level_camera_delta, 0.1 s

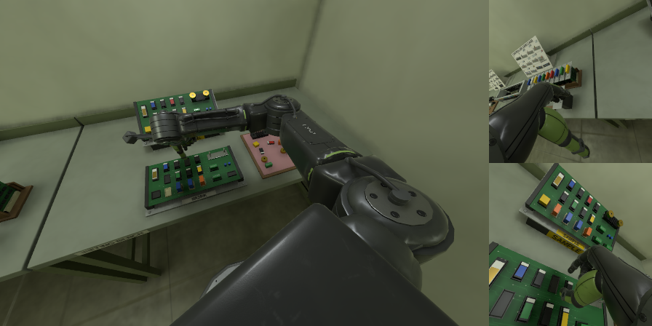R -221 447 418, 1 100 2, -19 -2 98, 19, tips 15 23 124, 15 70 126, 7 44 67, -10 42 58, -22 41 53. L -550 261 33, 1 100 0, 74 -1 -67, 96, tips 15 12 123, 21 -106 124, 4 -106 125, -13 -107 122, -28 -104 102. Base. Head -36 51. Camera 523, 0 77 63, 100 0 0

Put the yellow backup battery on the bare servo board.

R560497524499528500499t500500500i500500500m499500506r501497504l501499503 L501499500500500500500 B500500500
